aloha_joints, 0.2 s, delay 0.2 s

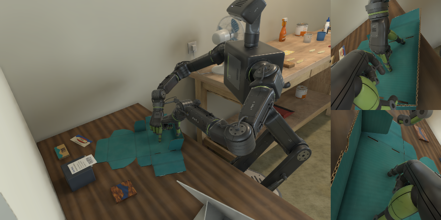R joints 60 33 -79 88 81 -48 -27, 480 -46 13, 1 1 -100, 28 96 1, 69, tips 15 -11 123, 15 103 125, 6 44 74, -10 40 66, -21 39 60. L joints 65 48 -79 117 63 -51 15, 426 74 102, 2 -6 -100, -57 82 -6, 28, tips 16 -16 121, 16 -74 113, 6 -43 73, -10 -40 65, -21 -39 59. Torso joints 408. Base. Camera 520 1039 778, -6 -87 -49, -99 12 -10
[1.129, 0.841, -1.374, 2.043, 1.097, -0.888, 0.265, 0.29, 0.016, -0.016, 0.121, 0.016, -0.074, 0.113, 0.006, -0.043, 0.073, -0.010, -0.040, 0.065, -0.021, -0.039, 0.059, 1.046, 0.576, -1.384, 1.536, 1.412, -0.842, -0.465, 0.72, 0.015, -0.011, 0.123, 0.015, 0.103, 0.125, 0.006, 0.044, 0.074, -0.010, 0.040, 0.066, -0.021, 0.039, 0.060, 0.408, 0.000, 0.000, 0.000]

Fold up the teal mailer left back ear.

[1.114, 0.799, -1.339, 1.587, 1.658, -0.809, -0.585, 0.17, 0.016, -0.027, 0.109, 0.018, -0.064, 0.104, 0.006, -0.043, 0.072, -0.010, -0.040, 0.063, -0.021, -0.039, 0.057, 1.031, 0.557, -1.406, 1.500, 1.396, -0.844, -0.468, 0.57, 0.015, 0.010, 0.127, 0.016, 0.090, 0.127, 0.006, 0.044, 0.075, -0.010, 0.040, 0.067, -0.021, 0.039, 0.060, 0.407, 0.000, 0.000, 0.000]
